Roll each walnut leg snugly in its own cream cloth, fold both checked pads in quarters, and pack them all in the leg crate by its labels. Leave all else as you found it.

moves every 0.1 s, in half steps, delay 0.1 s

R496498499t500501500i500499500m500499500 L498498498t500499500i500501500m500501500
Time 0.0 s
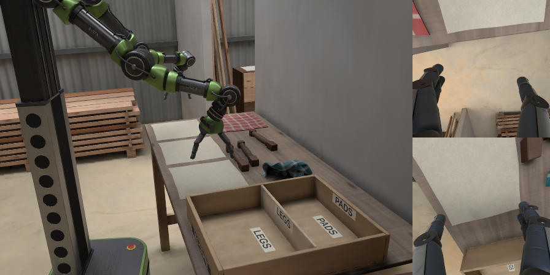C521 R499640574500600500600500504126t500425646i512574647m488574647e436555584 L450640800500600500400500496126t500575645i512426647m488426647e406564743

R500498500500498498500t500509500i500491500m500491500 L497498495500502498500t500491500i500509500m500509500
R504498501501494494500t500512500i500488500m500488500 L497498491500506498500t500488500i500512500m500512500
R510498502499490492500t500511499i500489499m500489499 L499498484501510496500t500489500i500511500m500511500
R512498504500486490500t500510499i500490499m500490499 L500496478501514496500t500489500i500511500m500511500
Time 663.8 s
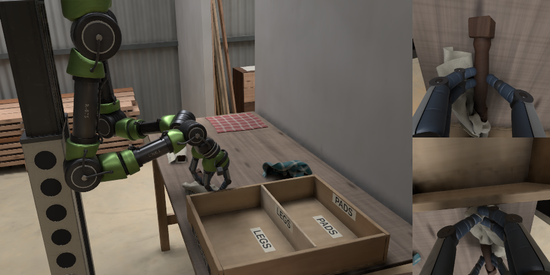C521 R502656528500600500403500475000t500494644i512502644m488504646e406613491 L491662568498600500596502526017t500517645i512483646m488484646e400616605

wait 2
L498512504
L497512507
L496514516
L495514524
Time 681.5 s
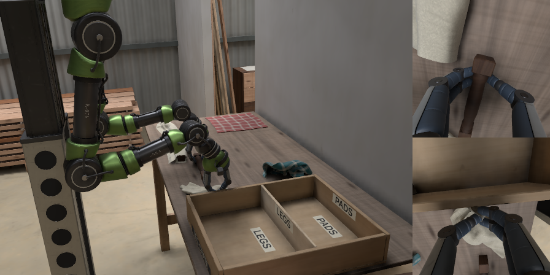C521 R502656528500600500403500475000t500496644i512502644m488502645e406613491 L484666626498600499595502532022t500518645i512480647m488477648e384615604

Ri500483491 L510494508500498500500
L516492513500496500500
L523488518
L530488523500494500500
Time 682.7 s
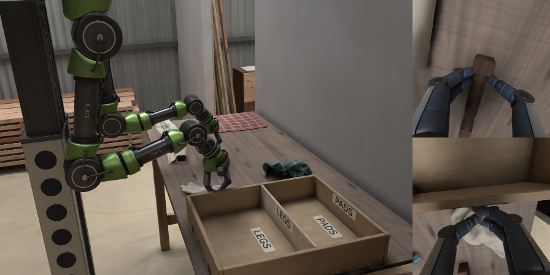C521 R502656529500600500403500475000t500496644i512502644m488502645e406613491 L497664640499600500591501541022t500518645i512480647m488477648e399616607

L528496544501492498500
L527498545501492498500
L529498546501492498500
L529498546501492498500
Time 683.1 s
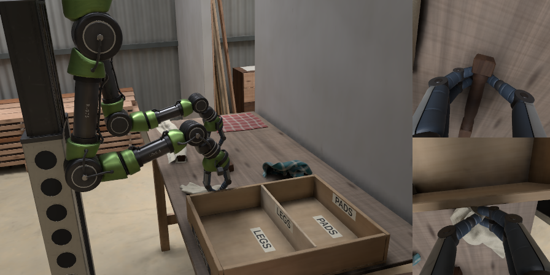C521 R502656529500600500403500475000t500496644i512502644m488502645e406613491 L502664647499600500589500545022t500518645i512480647m488477648e405616609

L523498540501492498500
hold
hold
hold
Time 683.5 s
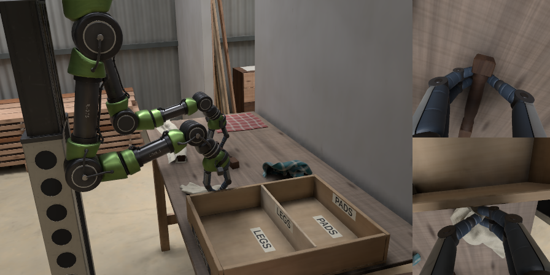C521 R502656529500600500403500475000t500496644i512502644m488502645e406613491 L506664653500600501587500549022t500518645i512480647m488477648e410615612

hold
hold
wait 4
L503496503501500498500
L505496509502500496500
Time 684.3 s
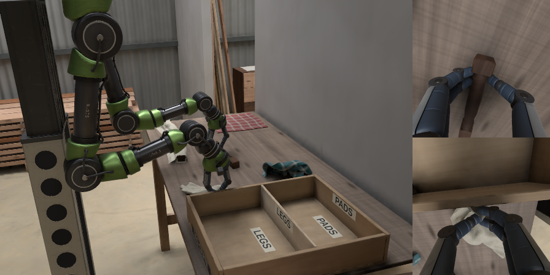C521 R502656529500600500403500475000t500496644i512502644m488502645e406613491 L506664653500600501587499549022t500518645i512480647m488477648e410615612

L509498515502498494500
L510500519503498493500
L511500522504498491500
L512500522505498489500
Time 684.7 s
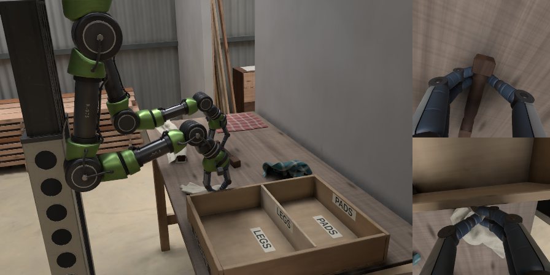C521 R502656529500600500403500475000t500496644i512502644m488502645e406613491 L507664656503600502587497549022t500518645i512480647m488477648e411615612

L511502522504498491500
L509506521504498491500
L508508518503498493500
L505510513505498493500
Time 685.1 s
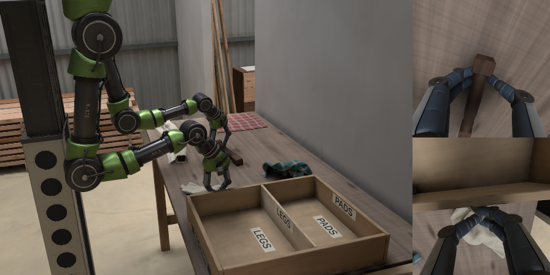C521 R502656529500600500403500475000t500496644i512502644m488502645e406613491 L510664659508600504586491550022t500518645i512480647m488477648e411615613

L503506508
hold
L497502501
L497502501500500500500
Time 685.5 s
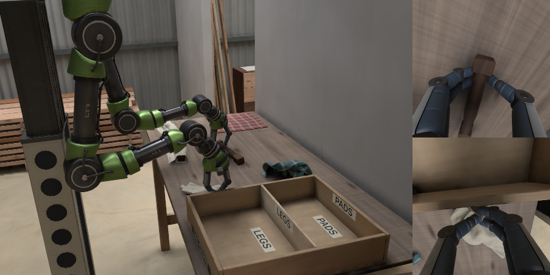C521 R502656528500600500403500475000t500496644i512502644m488502645e406613491 L511665661511599506585487551022t500518645i512480647m488477648e411615613

hold
hold
Lt500486495i500511497m500515496
Lt500501500i500501500m500501500
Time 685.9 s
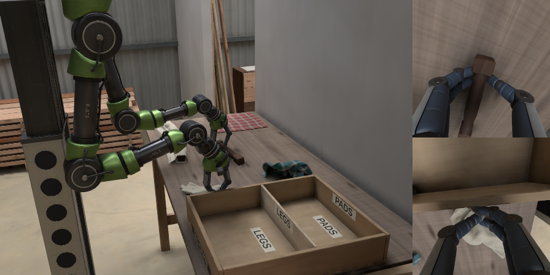C521 R502656528500600500403500475000t500496644i512502644m488502645e406613491 L511665661511599506585488551022t500518645i512480647m488477648e411615613

Lt500501500i500499500m500499500
Lt500502500i500497500m500497500
Lt500502500i500496500m500496500
Lt500507500i500492500m500493499
